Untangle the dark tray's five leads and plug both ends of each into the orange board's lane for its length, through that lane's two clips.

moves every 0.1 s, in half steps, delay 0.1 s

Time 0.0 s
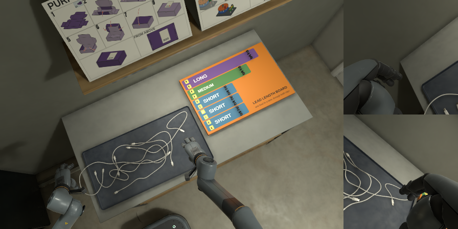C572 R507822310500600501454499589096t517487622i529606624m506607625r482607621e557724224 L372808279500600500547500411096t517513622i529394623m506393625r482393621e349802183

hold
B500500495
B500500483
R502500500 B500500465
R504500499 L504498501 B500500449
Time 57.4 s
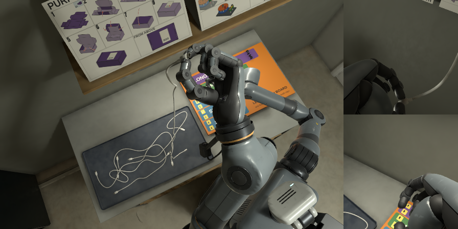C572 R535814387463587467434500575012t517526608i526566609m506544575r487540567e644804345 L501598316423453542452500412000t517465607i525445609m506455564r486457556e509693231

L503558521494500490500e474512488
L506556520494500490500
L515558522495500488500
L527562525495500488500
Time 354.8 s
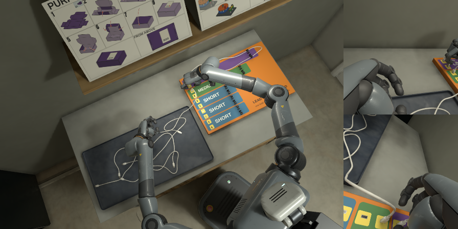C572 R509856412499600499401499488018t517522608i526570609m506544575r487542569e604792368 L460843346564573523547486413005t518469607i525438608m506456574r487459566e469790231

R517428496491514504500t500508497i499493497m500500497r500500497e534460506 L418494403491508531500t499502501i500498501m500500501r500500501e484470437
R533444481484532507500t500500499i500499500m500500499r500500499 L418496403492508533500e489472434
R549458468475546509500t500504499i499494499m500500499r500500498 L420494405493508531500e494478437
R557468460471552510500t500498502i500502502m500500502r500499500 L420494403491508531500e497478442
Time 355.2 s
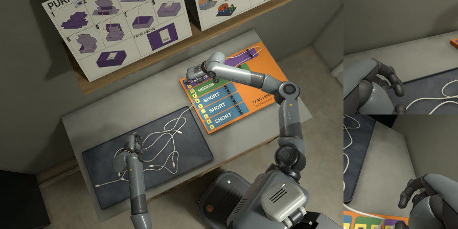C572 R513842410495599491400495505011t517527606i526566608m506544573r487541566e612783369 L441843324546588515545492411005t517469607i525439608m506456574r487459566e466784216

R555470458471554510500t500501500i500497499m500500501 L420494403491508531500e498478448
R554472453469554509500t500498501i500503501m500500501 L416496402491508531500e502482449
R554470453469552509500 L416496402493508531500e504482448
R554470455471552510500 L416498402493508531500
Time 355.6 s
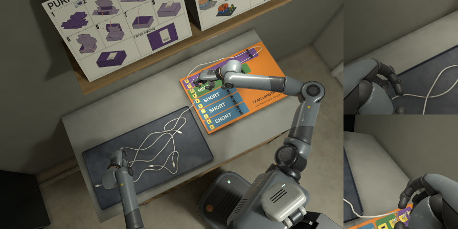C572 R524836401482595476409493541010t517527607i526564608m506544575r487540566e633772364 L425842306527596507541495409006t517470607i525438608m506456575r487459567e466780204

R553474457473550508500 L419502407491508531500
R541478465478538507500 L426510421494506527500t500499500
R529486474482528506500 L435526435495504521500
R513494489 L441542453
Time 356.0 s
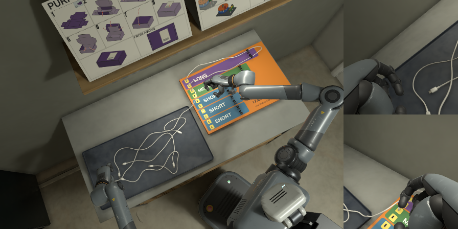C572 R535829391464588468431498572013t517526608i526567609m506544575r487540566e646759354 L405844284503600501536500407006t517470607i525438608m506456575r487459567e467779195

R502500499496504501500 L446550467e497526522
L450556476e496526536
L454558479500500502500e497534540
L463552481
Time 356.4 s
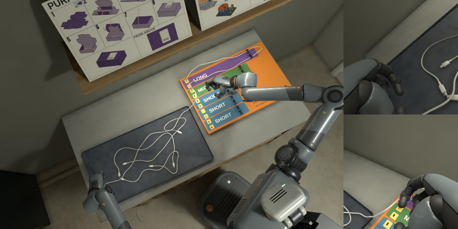C572 R536829390462586467434500575013t517526608i526567609m506544575r487540566e647755353 L393855276501600500536500407006t517469607i525438608m506456575r487459567e467784198

L471536485
L484520490
hold
hold
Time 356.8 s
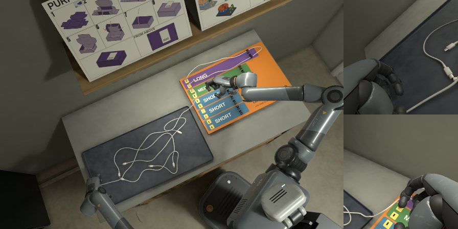C572 R536829390462586467434500575013t517526608i526567609m506544575r487540566e647756353 L388862273500600500536500407006t517469607i525438608m506456575r487459567e467790205

hold
L503514503
L507530504
L509536504
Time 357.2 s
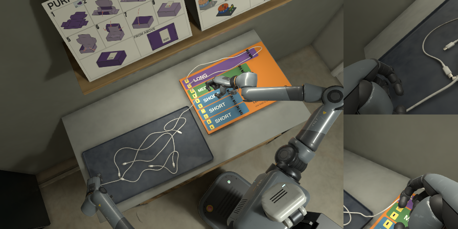C572 R536829390462586467434500575013t517526608i526567609m506544575r487540566e647756353 L388864274500600500536500407006t517469607i525438608m506456575r487459567e467791206

L507532504
L506526501
L502520500
L500512500
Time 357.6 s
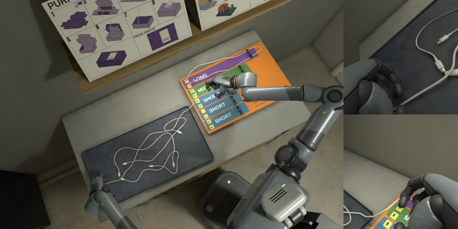C572 R536829390462586467434500575013t517526608i526567609m506544575r487540566e647756353 L390870274500600500536500407006t517469607i525438608m506456575r487459567e468794207

hold
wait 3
L500502500
Lt500496500i499504500
hold
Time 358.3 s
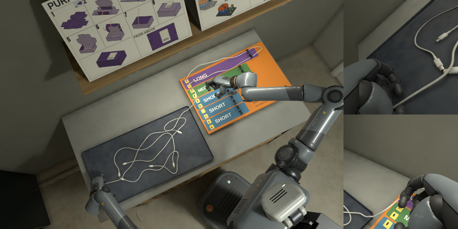C572 R536829390462586467434500575013t517526608i526567609m506544575r487540566e647756353 L390872274500600500536500407006t517469607i525438608m506456575r487459567e468795208

Li499504500
Lt500497500i499505500
hold
Lt500497500i499505500
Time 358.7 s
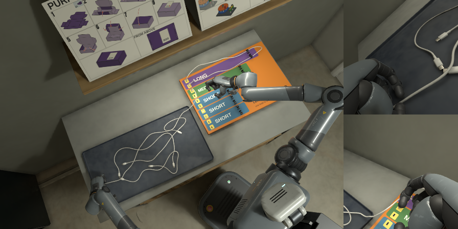C572 R536829390462586467434500575013t517526608i526567609m506544575r487540566e647756353 L390872274500600500536500407000t517465607i525442609m506456575r487459567e468795208

Lt500497500i499505500
Lt500497500
L500502500t500496500i499505499
Lt500495500i499505499
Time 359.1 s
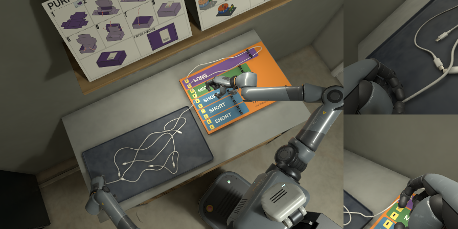C572 R536829390462586467434500575013t517526608i526567609m506544575r487540566e647756353 L390872274500600500536500407000t517462608i524448609m506456575r487459567e468795208

L502504500
Lt501497498i500504498r500500499
Lt501493496i499507495m500500497r500500497
L500506500t501491495i499509494
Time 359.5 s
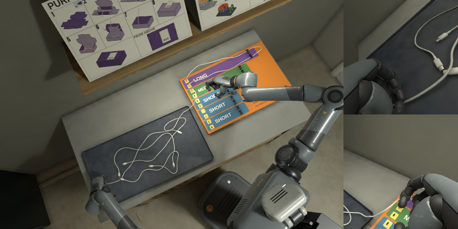C572 R536828390462586467434500575013t517526608i526567609m506544575r487540566e647756353 L390872274500600500536500407000t517462609i524449610m506456575r487459567e468795208

Li499509494m500500497r500500497
Lm500500497r500500497
Lm500500497r500500497
Lm500500497r500500497
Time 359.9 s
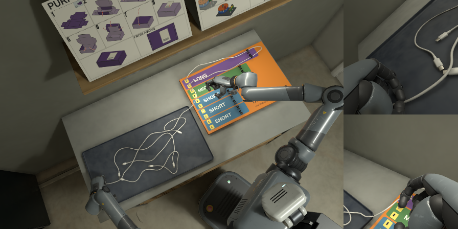C572 R536829390462586467434500575013t517526608i526567609m506544575r487540566e647756353 L390872274500600500536500407000t517462608i524449610m506456571r487459563e468795208

Lm500500497r500500497
L505500503m500500497
L512494509m500500497r500499497
L519490515m500500497
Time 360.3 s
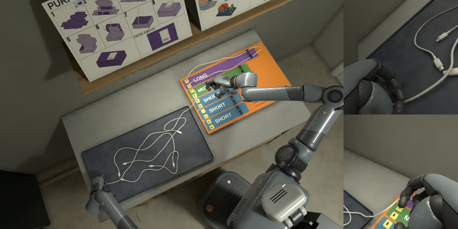C572 R536829390462586467434500575013t517526608i526567609m506544575r487540566e647756353 L390872275500600500536500407000t517462608i524449610m506456567r487459559e468795207

L527490523
L535496527500502500500m500499498r500499499
L536498529
L531504524500500498500
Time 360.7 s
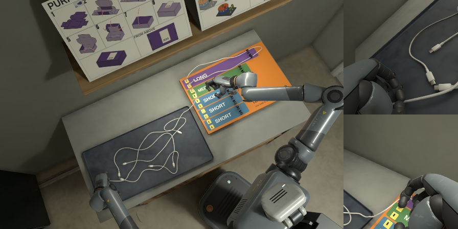C572 R536829390462586467434500575013t517526608i526567609m506544575r487540566e647756353 L396870279500600500535500406000t517461608i524449610m506456564r487458557e468793204

L524508518
L516510510
L507504504
hold
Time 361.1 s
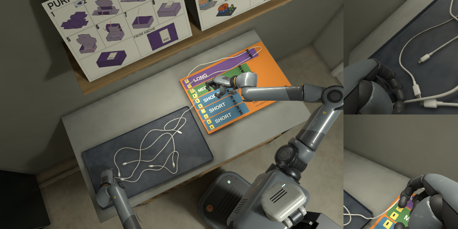C572 R536829390462586467434500575013t517526608i526567609m506544575r487540566e647756353 L401872283501600500535500406000t517461608i524449610m506455563r486458557e468793202

hold
hold
hold
Lt501493496i499507495m500500501
Lt501500498i500499497m500501505r500501504
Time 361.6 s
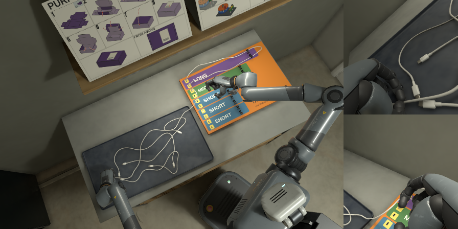C572 R536829390462586467434500575013t517526608i526567609m506544575r487540566e647756353 L401872283501600500535500406000t517461608i524449610m506455563r486458557e468793202

Lt500507499i501490499m500501509r500500507
Lt500510500i501487500m500499508r500502509
Lt500510501i501487501m500500506
Li500494501m500500504
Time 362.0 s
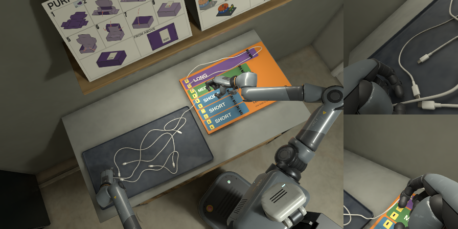C572 R536829390462586467434500575013t517526608i526567609m506544575r487540566e647756353 L401872283501600500535500406005t517468607i525439609m506456572r487459564e468793202

Lt500502500
Lr500500501
hold
hold
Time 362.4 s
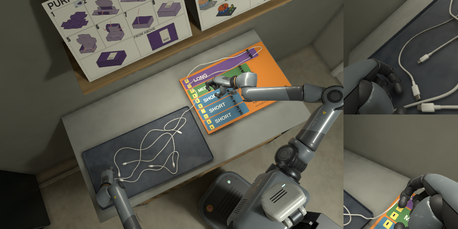C572 R536829390462586467434500575013t517526608i526567609m506544575r487540566e647756353 L401872283501600500535500406010t517472607i526435609m506456575r487460567e468793202

hold
hold
hold
L500484500
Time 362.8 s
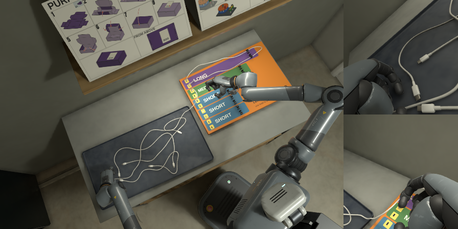C572 R536829390462586467434500575013t517526608i526567609m506544575r487540566e647756353 L401872283501600500535500406010t517472607i526435609m506456575r487460567e468793202

L496468499500500502500
L486464499499504506500
L474470498496510507500
L464478498495514511500
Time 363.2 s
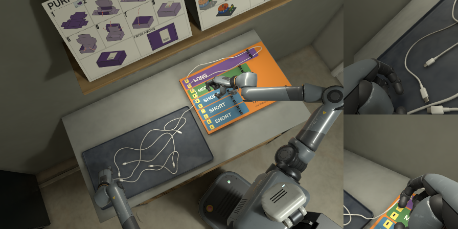C572 R536828390462586467434500575013t517526608i526567609m506544575r487540566e647756353 L399866283498600499533500406010t517472607i526435609m506456575r487460567e467791201

L458484496497514514500
L462488497497512512500
L470490495496510509500
L484492498499506506500
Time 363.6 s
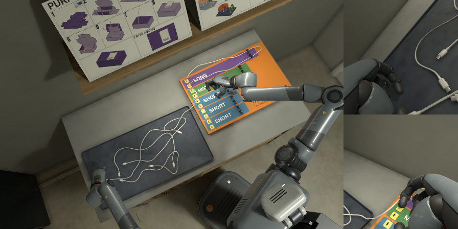C572 R536829390462586467434500575013t517526608i526567609m506544575r487540566e647756353 L390862282489599497524500403010t517472607i526435609m506456575r487460567e467791207

hold
L500500500500500502500
hold
hold
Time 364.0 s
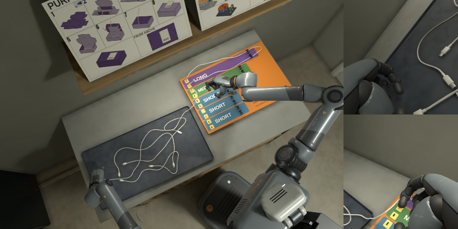C572 R536829390462586467434500575013t517526608i526567609m506544575r487540566e647756353 L389862282487599497522500402010t517472607i526435609m506456575r487460567e467791208

L499518494501494494500i500501499e503502505
L497534487504488491500t500499500e502510511
L497536487504488491500i500501500
L498532489504492493500
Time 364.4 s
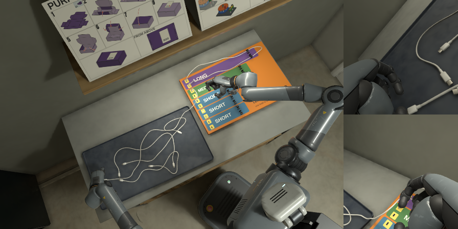C572 R536829390462586467434500575013t517526608i526567609m506544575r487540566e647756353 L389866281491600498527500404009t517472607i525436609m506456575r487460567e467792209

L499530496
L499526498
L500514500
L500504498
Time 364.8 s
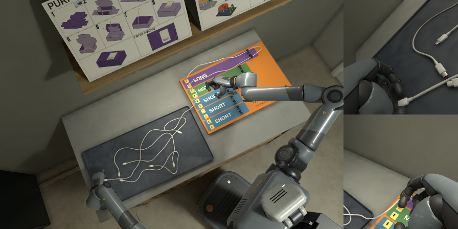C572 R536829390462586467434500575013t517526608i526567609m506544575r487540566e647756353 L389872280494600499530501405008t517471607i525437609m506456575r487460567e468796212

Li500499500
hold
Lt500499500i500502500
Lt500496501i500504501
hold
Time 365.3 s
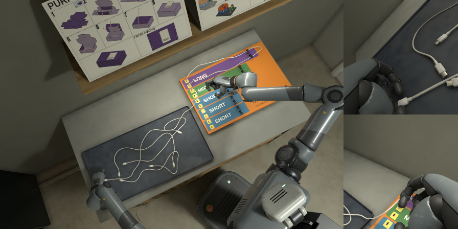C572 R536829390462586467434500575013t517526608i526567609m506544575r487540566e647756353 L389872280494600499530501405007t517470607i525437608m506456575r487460567e468796212

L500502500i499504500
L499502498t500498500i499505500
Lt500498500i499505500
L500500500t500498500i500505500
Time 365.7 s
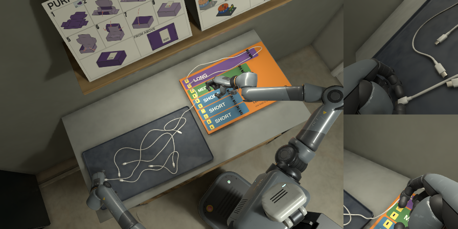C572 R536829390462586467434500575013t517526608i526567609m506544575r487540566e647756353 L389872280494600499530501404001t517467607i525442609m506456575r487460567e468796212

Lt500500499i500501499r500500499
Lt501495497i500505496m500500497r500500497
Lt502490495i500508494
Li499509494m500500497r500500497
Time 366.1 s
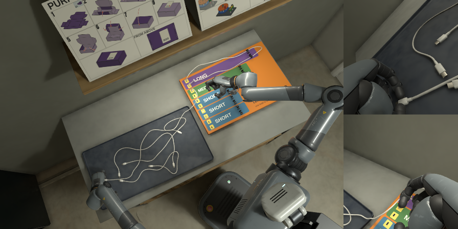C572 R536829390462586467434500575013t517526608i526567609m506544575r487540566e647756353 L389872280494600499530501404000t517466607i525444609m506456574r487460566e468796212

Lt502489495i499510494m500500497r500500497
Lm500500497r500500497
Lm500500497r500500497
Lm500500497r500500497
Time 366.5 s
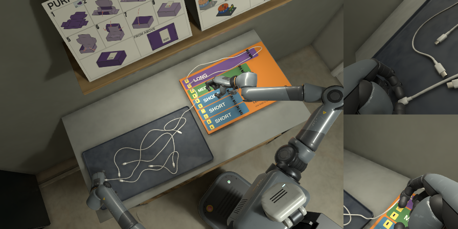C572 R536829390462586467434500575013t517526608i526567609m506544575r487540566e647756353 L389872280494600499530501404000t517466607i525444608m506456570r487460562e468796212

R498500500502498500500 L498496500
R484498496507490506500 L500476500m500500497r500499497
R471496493513480513500 L502454500
R458494488520468521500 L507444504m500500497
